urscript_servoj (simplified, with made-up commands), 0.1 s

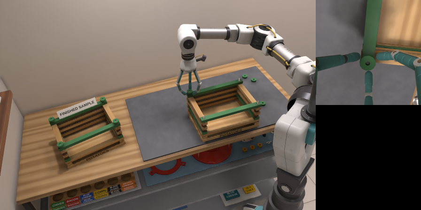R joints 98 33 -83 80 -88 100 104, 594 -105 174, 0 0 -100, -56 83 0, 35, tips 0 -24 199, 20 12 200, -21 13 200. Torso joints 310. Base. Camera -151 801 1144, 55 -50 -66, -74 -67 -11
servoj([1.7117, 0.5733, -1.4517, 1.3997, -1.5396, 1.7375, 1.8142])
rq_move(204)
set_thumb([0.000, -0.024, 0.199])
set_index([0.020, 0.012, 0.200])
set_middle([-0.021, 0.013, 0.200])
set_torso([0.310])
set_base([0.000, 0.000, 0.0000])

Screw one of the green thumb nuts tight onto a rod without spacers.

servoj([1.7094, 0.5721, -1.4537, 1.3956, -1.5397, 1.7359, 1.2137])
set_thumb([0.000, -0.024, 0.200])
set_middle([-0.021, 0.012, 0.200])
set_torso([0.312])
set_base([0.000, 0.000, -0.0001])
